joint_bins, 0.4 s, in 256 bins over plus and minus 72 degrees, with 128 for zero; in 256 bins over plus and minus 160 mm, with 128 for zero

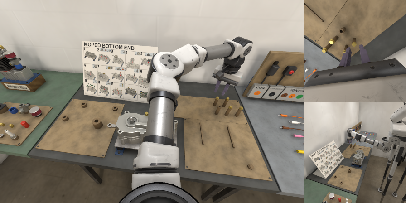R joints -8 106 102 67 71 86 -25, 816 -266 930, -1 0 -100, 52 86 0, 26. Torso joints 594. Base. Camera 251 10 1388, 70 8 -71, 12 -99 0

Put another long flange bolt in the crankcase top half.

128 128 128 129 128 127 127 61 128 128 128 128
